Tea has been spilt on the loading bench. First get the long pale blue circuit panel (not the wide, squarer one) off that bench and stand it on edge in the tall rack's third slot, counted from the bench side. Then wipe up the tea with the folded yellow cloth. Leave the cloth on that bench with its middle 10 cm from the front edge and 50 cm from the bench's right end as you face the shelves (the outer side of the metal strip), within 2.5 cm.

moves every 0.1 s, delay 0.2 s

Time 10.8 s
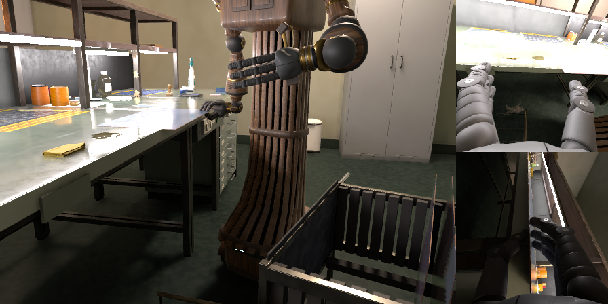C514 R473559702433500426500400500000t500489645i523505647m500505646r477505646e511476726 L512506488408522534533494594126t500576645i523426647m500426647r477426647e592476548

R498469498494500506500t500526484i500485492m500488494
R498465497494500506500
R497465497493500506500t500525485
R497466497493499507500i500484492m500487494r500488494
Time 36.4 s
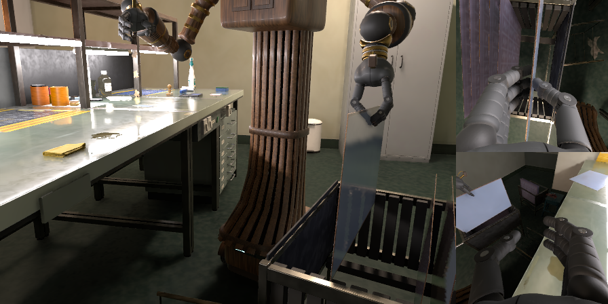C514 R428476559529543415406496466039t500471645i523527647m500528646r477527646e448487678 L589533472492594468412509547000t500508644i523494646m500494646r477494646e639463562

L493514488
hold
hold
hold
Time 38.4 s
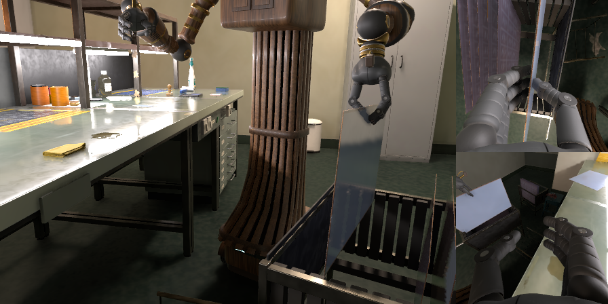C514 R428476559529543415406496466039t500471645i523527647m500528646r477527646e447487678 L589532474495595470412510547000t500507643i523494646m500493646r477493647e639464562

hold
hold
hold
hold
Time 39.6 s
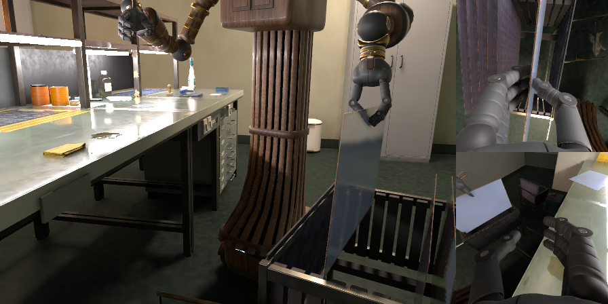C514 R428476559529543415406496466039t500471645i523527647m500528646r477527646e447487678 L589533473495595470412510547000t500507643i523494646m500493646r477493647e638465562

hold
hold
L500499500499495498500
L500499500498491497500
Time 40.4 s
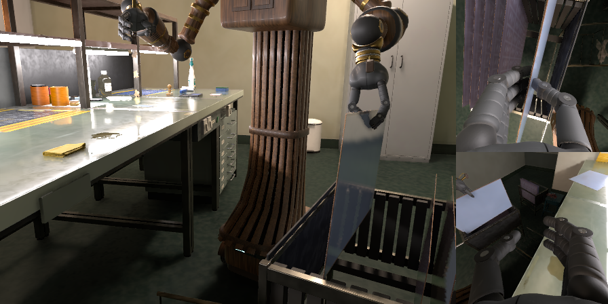C514 R428476560529543415406496466039t500471645i523527647m500528646r477527646e447487678 L589535474502594467408515536000t500507643i523495646m500493646r477491648e635468564

L501498503500498500500
hold
hold
Li500504498r500515493
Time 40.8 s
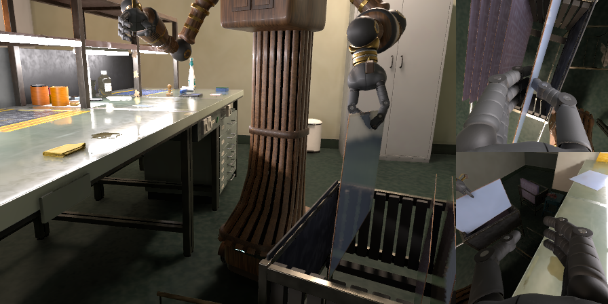C514 R428476559529543415406496466039t500471645i523527647m500528646r477527646e447487678 L590535474506594467406516531000t500507643i523495645m500493646r477490648e634470565

hold
L500498501
hold
L499498501
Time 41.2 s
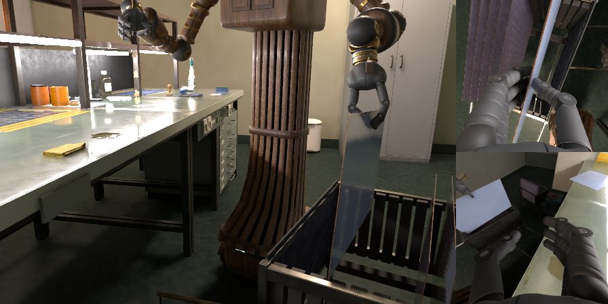C514 R428477559529543415406496466039t500471645i523527647m500528646r477527646e447487678 L590535474506594467406517531000t500507643i523495646m500493646r477490648e634470565

L499498501
hold
hold
L499501501500501501500
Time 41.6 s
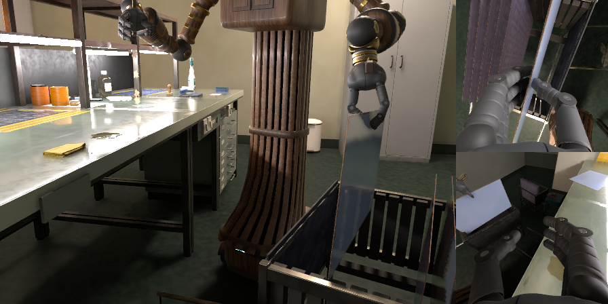C514 R428476559529543415406496466039t500471645i523527647m500528646r477527646e447487678 L589535474506594467406517531000t500507643i523495646m500493646r477490648e633470565

L499505501500502501500
L498508500501504501500
L498509498503507502500
L496510495504508502500
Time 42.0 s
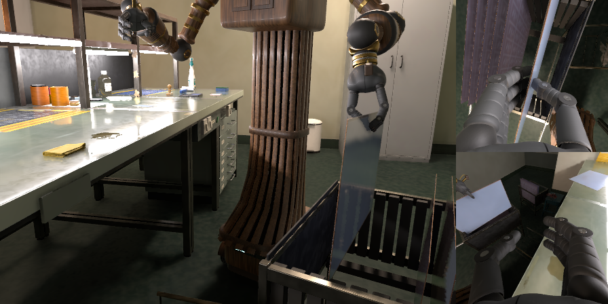C514 R428476559529543415406496466039t500471645i523527647m500528646r477527646e447487678 L589537474504594467407516534000t500507643i523495646m500493646r477491648e633471565

L495510493505507501500
L494510491505506500500
L494508490505505500500
L496504494
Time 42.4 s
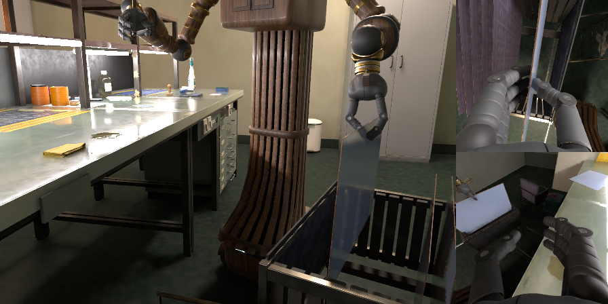C514 R428476559529543415406496466039t500471645i523527647m500528646r477527646e447487678 L587543472499596473412511545000t500507643i523493646m500493646r477493647e628473563

hold
L500497501i500508497r500511495
L500496501500500500500
L500497501
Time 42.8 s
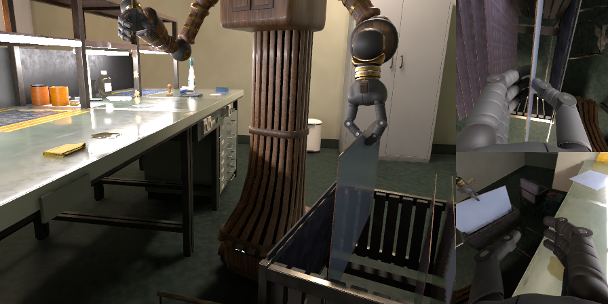C514 R428477559529543415406496466039t500471645i523527647m500528646r477527646e447487678 L586545469498597477413510549000t500507643i523493646m500493646r477493647e622475560

hold
L500499501
R500499501e499503499 L500501501e500503499
Re497506498 L500504501e500507499
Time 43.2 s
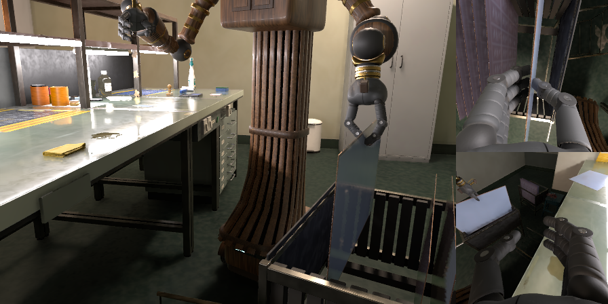C514 R428477559529543415406496466039t500471645i523527647m500528646r477527646e447487678 L586545469498597477413510549000t500507643i523493647m500493646r477493647e622475560

Re496508498 L500507501e500509499
R500498500e495509497 L500509501e500511500
Re494510496 L500511501e500513500
Re492512496 L500513501e501515500
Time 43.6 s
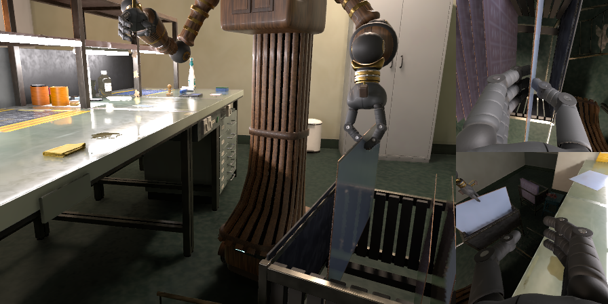C514 R428476559529543415406496466039t500471645i523527647m500528646r477527646e446490677 L586549469498597477413510549000t500507643i523493647m500493646r477493647e622479560

Re491513496 L500515501e501517499
Re490514495 L500516501e501519500
Re490515495 L501517501e501520500
Re490515494 L501519502e501520500
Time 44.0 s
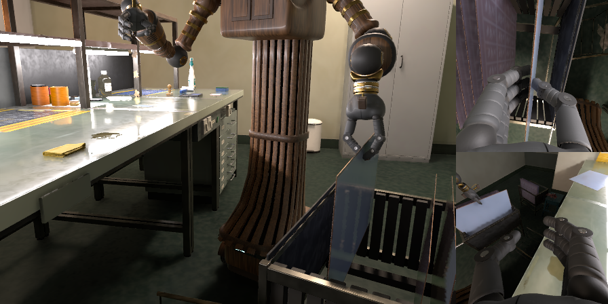C514 R428476559529543415406496466039t500471645i523527647m500528646r477527646e443494676 L586555469498597477413510549000t500507643i523493647m500493646r477493647e622484560

Re490514494 L501520502e500520500
Re490514493 L501521502e500520500
Re490514493 L502521503e500521501
Re490514493 L502521504e501521501
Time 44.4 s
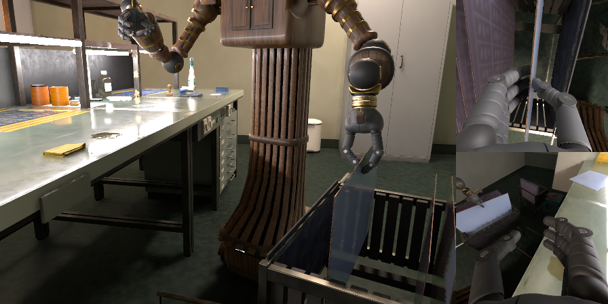C514 R428476559529543415406496466039t500471645i523527647m500528646r477527646e439501673 L585564469498597477413510549000t500507643i523493647m500493646r477493647e622493560

Re490513492 L502521504e501521501
Re490513492 L504523506e502521502
Re491513491 L506523507t500486492i500510495r500509496e503520503
R502499502e491513491 L507522509e505519503
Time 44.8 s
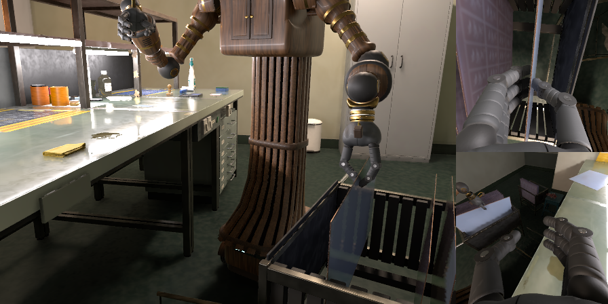C514 R427477559529543415406496466039t500471645i523527647m500528646r477527646e435507670 L584572467497597476413510549000t500507643i523493647m500493646r477494646e621502559

Re492511492 L507520510e505517504
Re494508494 L503512503500500500500e503513501
Re496506495 L503511504e502510501
Re497505496 L503510505e502508502
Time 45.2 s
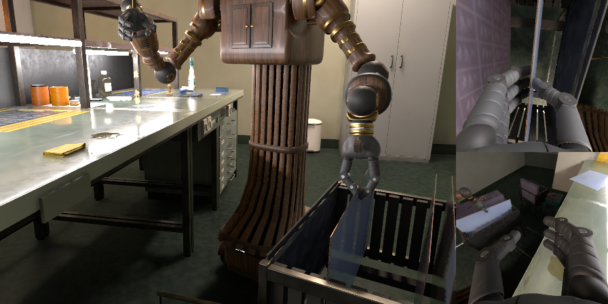C514 R428476559529543415406496466039t500471645i523527647m500528646r477527646e431512666 L585580468498597476413510549000t500507643i523493646m500493646r477493646e622510560

L502506504e501506502
L502504503e500504501
hold
Lt500485493i500508497
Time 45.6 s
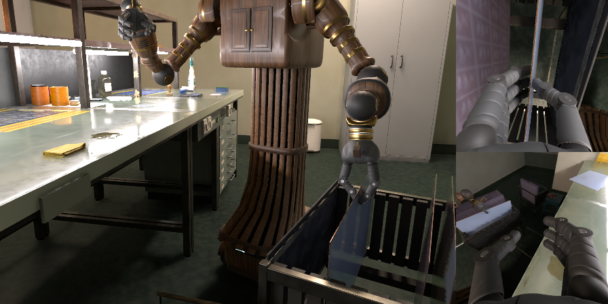C514 R428476560529543415406496466039t500471645i523527647m500528646r477527646e429514664 L585583469498597477413510549000t500507643i523493646m500493646r477493646e622514560

hold
hold
hold
L500500501
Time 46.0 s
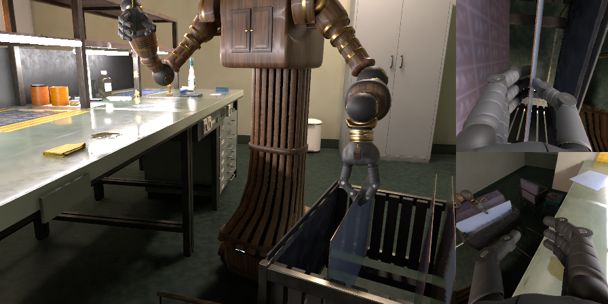C514 R428476559529543415406496466039t500471645i523527647m500528646r477527646e429514664 L586584469498597477413510549000t500507644i523493646m500493646r477493647e622514560

L500502501
L500504501
L500498500
hold
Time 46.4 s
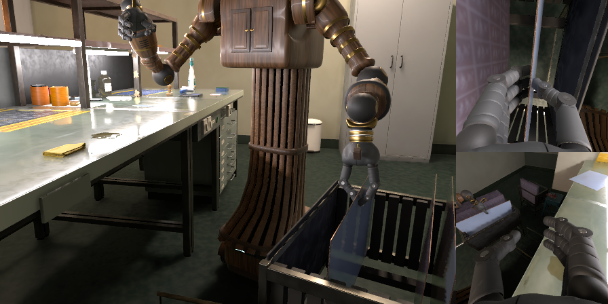C514 R428476560529543415406496466039t500471645i523527647m500528646r477527646e429514664 L586584469498597477413510549000t500507644i523493646m500493646r477493647e622514560

L501499500
R500499501
hold
hold
